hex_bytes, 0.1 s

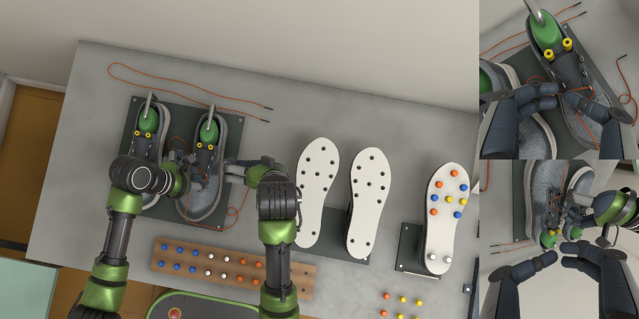R -32 1242 157, -64 68 35, -77 -59 -26, 2, tips 0 -10 129, 12 9 131, -12 9 131. L -145 1348 168, 25 87 43, 69 15 -70, 7, tips 0 14 131, 12 -9 131, -12 -10 130. Base. Camera 1452, -1 99 13, 100 1 0

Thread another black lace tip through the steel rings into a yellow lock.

800800800800800800FC280080080080080080080080080081180A7DC8F18EE94DF398007D67E9800800800800800800800800800
